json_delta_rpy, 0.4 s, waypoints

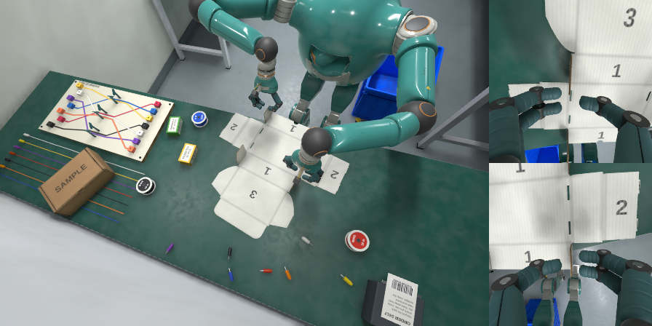R 451 -121 85, 22 8 -97, 1 -100 -8, 22, tips 0 -20 129, 12 19 130, -12 19 130. L 627 113 86, 0 -7 -100, 0 -100 7, 23, tips 0 20 129, 12 -20 130, -12 -19 130. Base. Camera 913 165 824, -28 -30 -91, -52 85 -12

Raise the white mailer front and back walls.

{"right": {"position": {"x": 1.1, "y": -2.7, "z": -29.2}, "rotation": {"roll": -5.0, "pitch": -9.9, "yaw": -0.2}, "grip": 0.11, "thumb": {"thumb_x": 0.0, "thumb_y": 4.6, "thumb_z": 0.3}, "index": {"index_x": 0.0, "index_y": -3.8, "index_z": 0.1}, "middle": {"middle_x": 0.0, "middle_y": -4.6, "middle_z": 0.2}}, "left": {"position": {"x": 27.4, "y": 1.6, "z": -42.3}, "rotation": {"roll": 4.9, "pitch": 9.0, "yaw": -0.2}, "grip": 0.10, "thumb": {"thumb_x": 0.0, "thumb_y": -5.6, "thumb_z": 0.3}, "index": {"index_x": 0.0, "index_y": 3.8, "index_z": 0.2}, "middle": {"middle_x": 0.0, "middle_y": 4.6, "middle_z": 0.2}}, "base": {"forward": 0.1, "left": 0.1, "turn_left": 0.0}}
